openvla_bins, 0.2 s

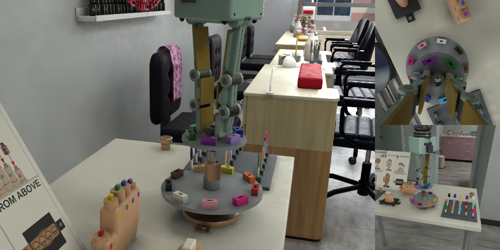R 44 -8 726, -2 96 28, -70 -21 68, 29. Camera 1215, 2 -96 -28

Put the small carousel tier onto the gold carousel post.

128 137 131 128 128 128 0
